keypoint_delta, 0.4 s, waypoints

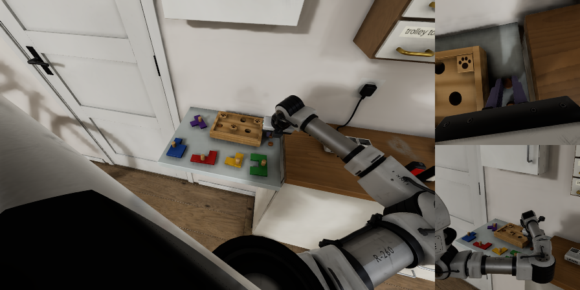R 237 502 513, 7 90 43, 99 0 -17, 20. Camera 521, 0 75 67, 100 0 0

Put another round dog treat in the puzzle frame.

R492466505505501500496501500
